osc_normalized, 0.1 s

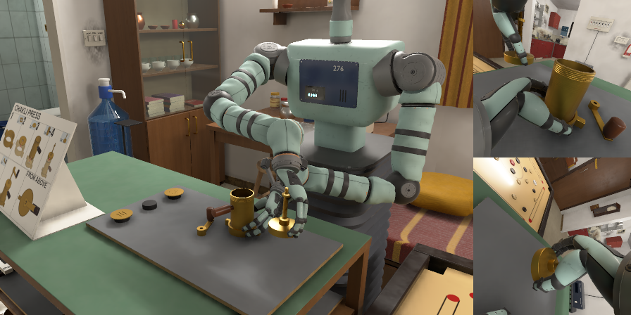R 515 135 85, 36 -16 -92, 44 90 2, 59, tips 13 4 105, 20 76 106, 5 76 105. L 485 4 29, 66 -55 -51, -64 -77 -1, 60, tips 13 -1 106, 21 -71 106, 6 -76 105. Base. Camera 1152 537 494, -73 -61 -32, -64 77 -1

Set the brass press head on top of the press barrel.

[-0.012, -0.055, 0.069, -0.001, -0.004, 0.252, -0.11, 0.000, 0.000, 0.000, 0.000, 0.000, 0.000, 0.000, 0.000, 0.000, 0.000, 0.000, 0.000, 0.000, 0.000, 0.000, -0.12, 0.000, 0.000, 0.000, 0.000, 0.000, 0.000, 0.000, 0.000, 0.000, 0.000, 0.000, 0.000]
